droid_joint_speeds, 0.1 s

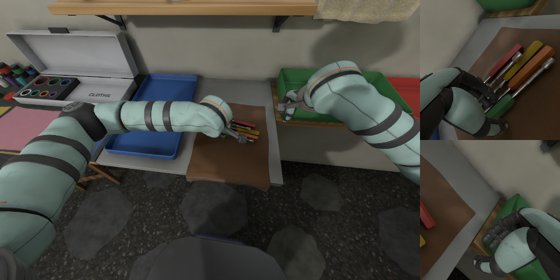R joints 66 50 -36 116 82 -117 98, 566 -157 92, 0 0 -100, 100 1 0, 20, tips 13 23 104, 18 56 105, 4 56 105. L joints 83 41 -67 113 72 -102 109, 526 21 29, -1 0 -100, -98 19 1, 28, tips 12 -19 105, 18 -60 106, 3 -60 106. Torso joints 140. Base. Head 9 41. Camera 213 12 454, 54 11 -83, 14 -99 -4

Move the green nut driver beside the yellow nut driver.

[0.00, 0.00, 0.00, 0.00, 0.00, 0.00, 0.00, 0.75, 0.000, 0.000, 0.000, 0.000, 0.000, 0.000, 0.000, 0.000, 0.000, -0.04, -0.01, -0.02, -0.01, -0.06, 0.03, -0.01, 0.64, 0.000, 0.000, 0.000, 0.000, 0.000, 0.000, 0.000, 0.000, 0.000, 0.000, 0.000, 0.000, 0.00, 0.00, 0.00]
